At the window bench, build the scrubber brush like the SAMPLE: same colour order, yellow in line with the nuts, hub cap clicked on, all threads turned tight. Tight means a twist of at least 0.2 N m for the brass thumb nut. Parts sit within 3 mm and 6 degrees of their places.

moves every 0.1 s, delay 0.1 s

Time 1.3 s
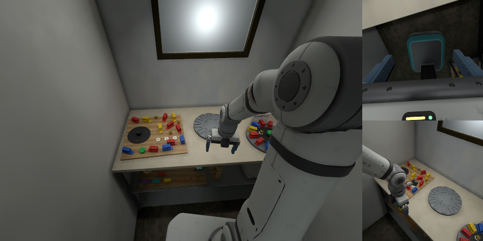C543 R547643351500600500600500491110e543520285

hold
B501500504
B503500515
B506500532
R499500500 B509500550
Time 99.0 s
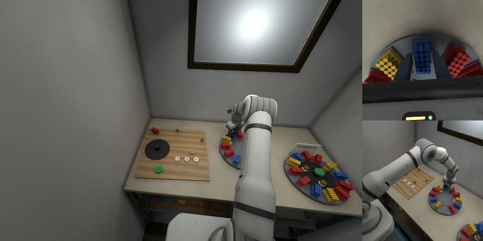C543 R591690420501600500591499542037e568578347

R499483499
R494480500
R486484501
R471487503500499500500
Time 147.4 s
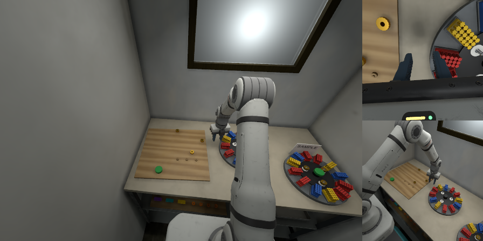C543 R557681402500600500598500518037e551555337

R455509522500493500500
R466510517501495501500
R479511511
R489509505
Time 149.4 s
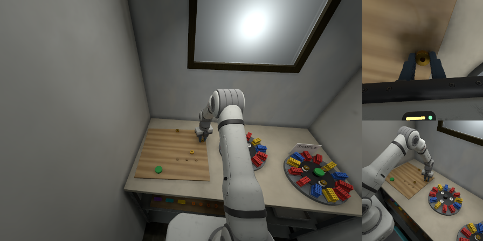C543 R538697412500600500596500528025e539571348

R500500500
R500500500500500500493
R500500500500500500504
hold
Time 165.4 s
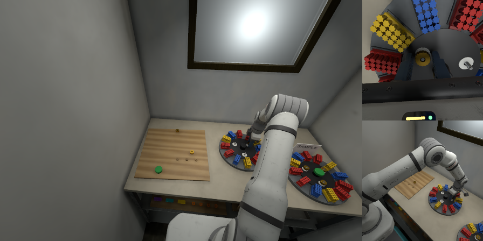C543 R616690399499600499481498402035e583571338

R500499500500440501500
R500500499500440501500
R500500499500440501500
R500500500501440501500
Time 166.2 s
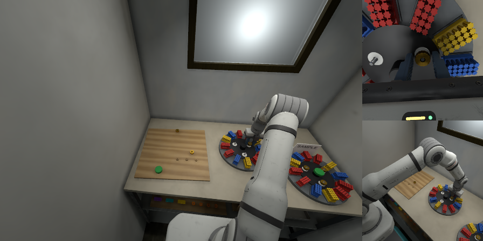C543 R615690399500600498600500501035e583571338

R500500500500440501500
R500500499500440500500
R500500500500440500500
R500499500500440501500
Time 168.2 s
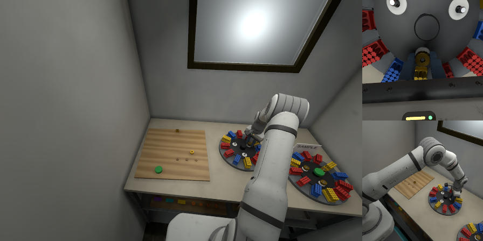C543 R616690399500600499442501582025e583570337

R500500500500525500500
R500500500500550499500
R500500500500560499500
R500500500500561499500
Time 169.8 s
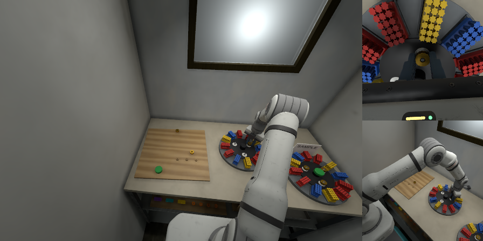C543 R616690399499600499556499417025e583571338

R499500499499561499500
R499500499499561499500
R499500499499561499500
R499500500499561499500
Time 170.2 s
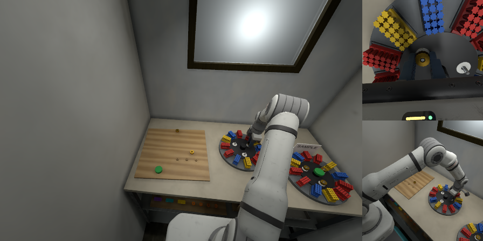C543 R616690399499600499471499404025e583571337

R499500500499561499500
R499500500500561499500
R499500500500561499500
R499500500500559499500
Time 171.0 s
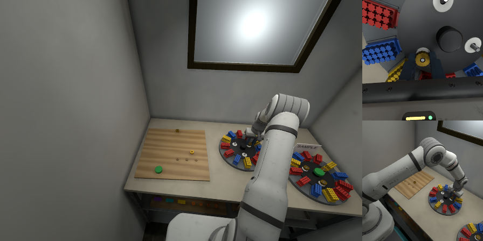C543 R616690399499600500403499524025e583570337

hold
hold
hold
R500500500500475500500
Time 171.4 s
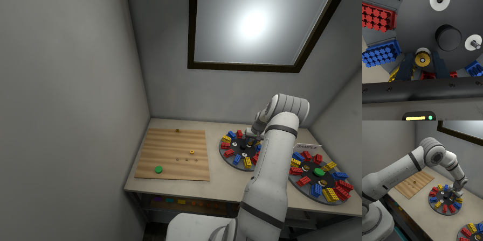C543 R616691399499600500403500526035e583571337

R500500500500451500500
R500500500500441500500
R500499500500440501500
R500499500500440501500
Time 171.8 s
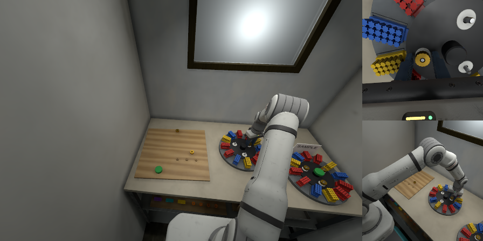C543 R616691399500600499409500460035e583571338

R500500500500440501500
R500500500500440501500
R500500500500440501500
R500500499500440501500
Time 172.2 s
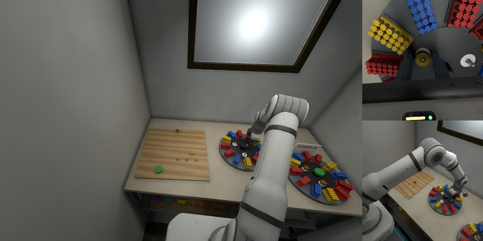C543 R616691399499600499473498404035e583571338

R500500499500440501500
R500499500501440501500
R500499500501440501500
R500499500500440500500
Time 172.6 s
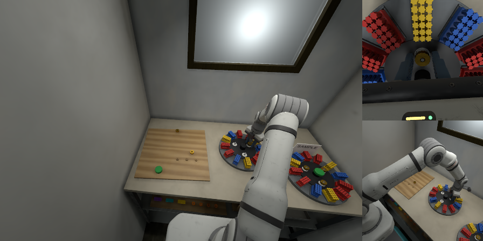C543 R616690399499600499557499418035e583571338

R500500500500440500500
R500500500500440501500
R500500499500440501500
R500500500500440500500
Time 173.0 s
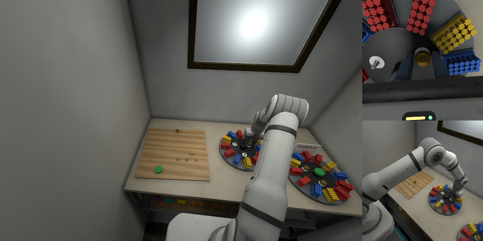C543 R616691399500600498600500492035e583571338

R500500500500440500500
R500499500500440501500
R500499500500440501500
R500500500500440501500
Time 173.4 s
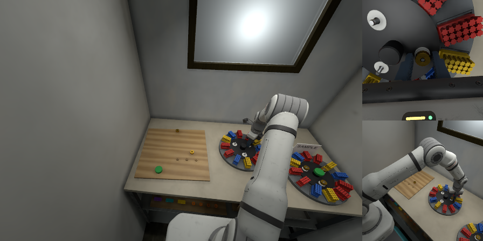C543 R616690399500600499569501572035e583571338

R500500500500440501500
R500500500500440501500
R500499500501442500500
R500500500501453500500
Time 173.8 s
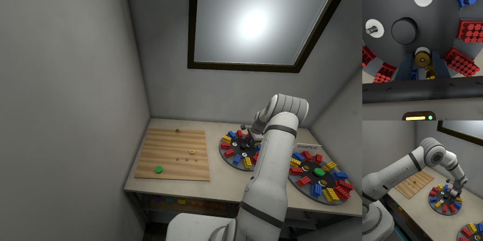C543 R616691399500600499488501599035e583571338

R500500499500468500485
R500500499500483501500
hold
hold
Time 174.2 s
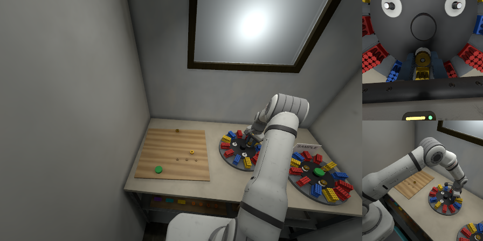C543 R616691399500600500449500586025e583570337

hold
hold
R500500500500500500492
hold
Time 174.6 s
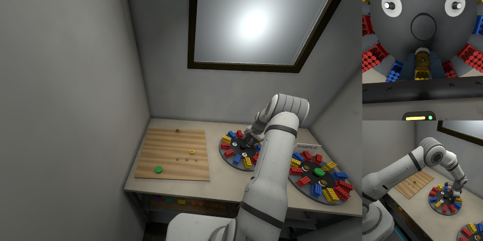C543 R616691399500600500450500586025e583570337

hold
R500500500500525499500
R500500500500549499500
R500500500500559499500
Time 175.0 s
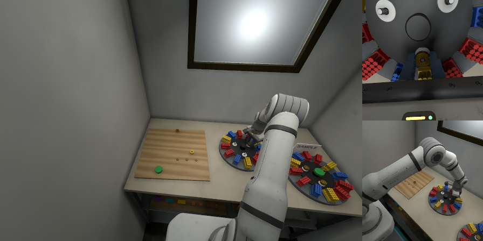C543 R616691399500600500472500596025e583570338

R500500500499560499500
R500500499499560499500
R500500499499560499500
R500500499499560499500
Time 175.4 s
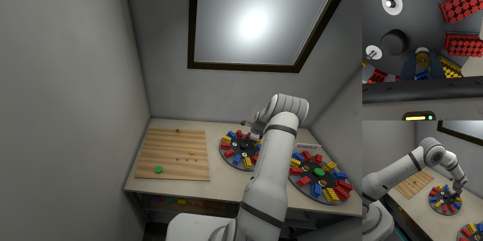C543 R616691399500600499556501583025e583571338

R500500499500560499500
R500500499500560499500
R500500499499560499500
R500500499499560499500
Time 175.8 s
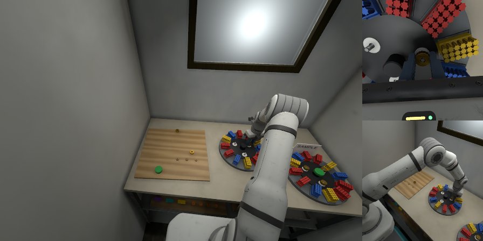C543 R616691399500600499600500510025e583571338

R500500499500560499500
R500500499500561499500
R500500499499561499500
R499500499499560499500
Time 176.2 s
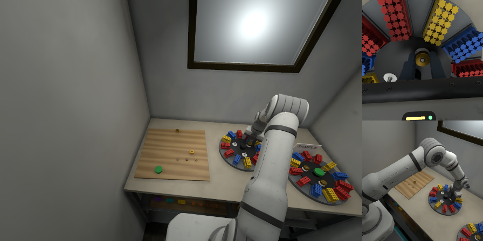C543 R616691399499600499570500429025e583571338

R499500499499560499500
R499500499499560499500
R499500499499560499500
R499500500499560499500
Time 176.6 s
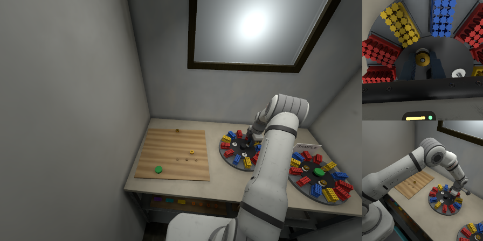C543 R616691399499600499490499401025e583571338

R499500500499560499500
R499500500500560499500
R499500500500560499500
R500500500500560499500
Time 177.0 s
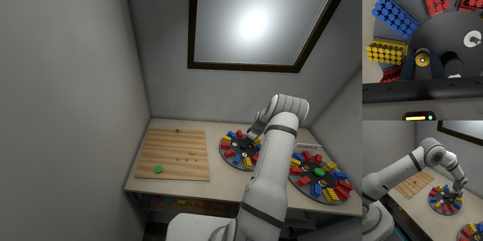C543 R616691399499600499417499445025e583571338

R500500500500558499500
R500500500500547499500
R500500500500533499510
R500500500500517499500
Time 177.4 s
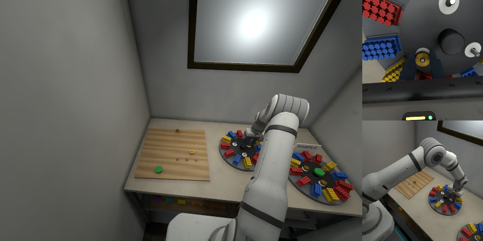C543 R616691399499600500401499517025e583571338

hold
R500499500500501500500
hold
hold
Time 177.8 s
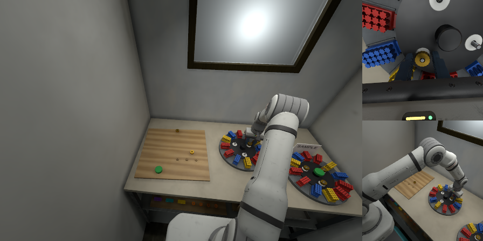C543 R616691399500600500404500527035e583571338

hold
R500500500500475500500
R500500500500451500500
R500500500500441501500
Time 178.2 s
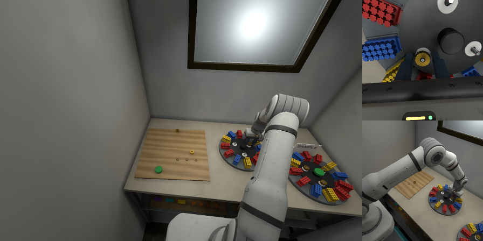C543 R616691399500600500400500503035e583571338

R500500500500440501500
R500500499500440501500
R499499499500440501500
R500499500500440501500
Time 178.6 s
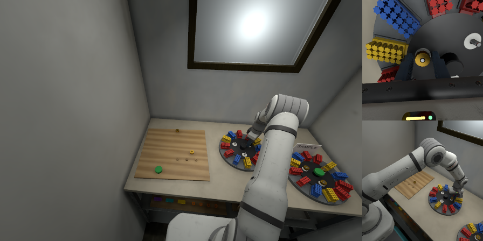C543 R616691399499600499434499425035e583571338

R500500500501440500500
R500500500500440501500
R500499500500440501500
R500500500500440501500
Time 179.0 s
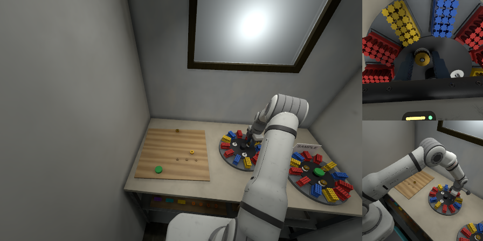C543 R616691399499600498516499401035e583571338

R500500499500440500500
R500500500500440500500
R500499500500440501500
R500500500500440501500
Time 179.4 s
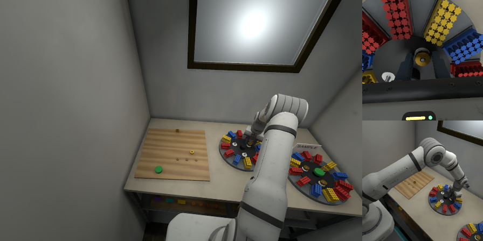C543 R616691399500600498587499450035e583571338

R500500500500440501500
R500500500500440501500
R500500500500440501500
R500500499500440501500
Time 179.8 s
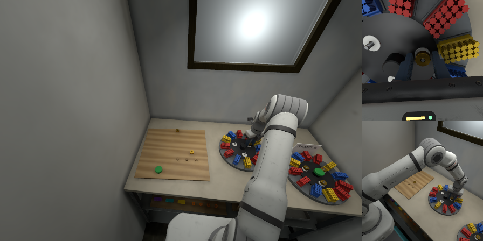C543 R616691399500600498594501535035e583571338

R500499499501440500500
R500499500501440500500
R500499500500440501500
R500500500500440501500
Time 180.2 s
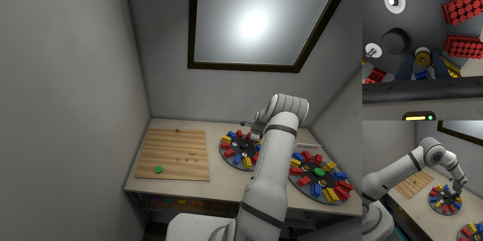C543 R616691399501600499532501595035e583570338

R500500500500442501500
R500500500500454500500
R500500500500468500485
R500500500500483500500
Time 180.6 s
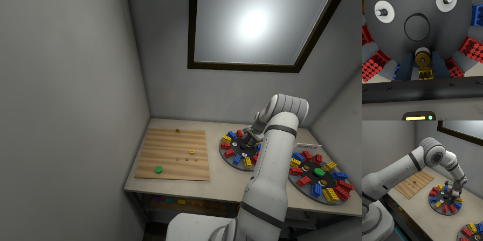C543 R616691399500600499459501591035e583571338

R500499500500494500500
hold
hold
hold
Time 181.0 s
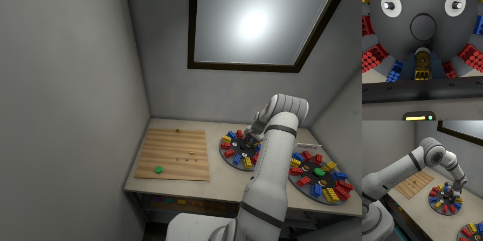C543 R616691399500600499450501587025e583571338

R500500500500500500492
hold
hold
R500500500500524500500
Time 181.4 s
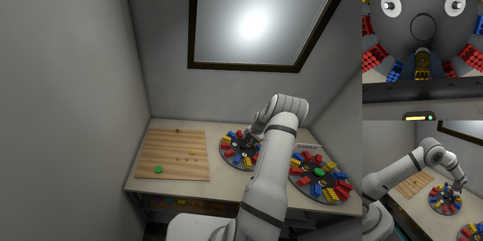C543 R616691399500600499450501587025e583571338

R500500500500549500500
R500500500500559499500
R500500500500560499500
R500500499500560499500
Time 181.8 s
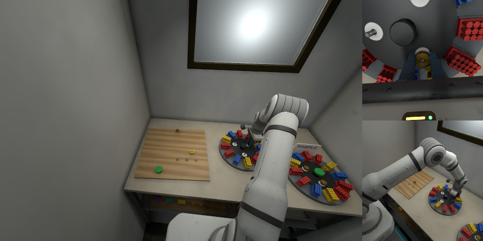C543 R616691399500600499515501599025e583571338

R500500499500560499500
R500500499499560499500
R500500499499560499500
R500500499499560499500
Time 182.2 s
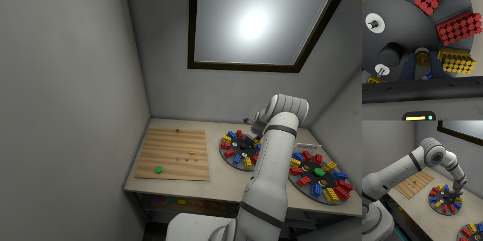C543 R616691399500600499586501551025e583571338

R500500499499560499500
R500500499500560499500
R500500499500560499500
R500500499499560499500
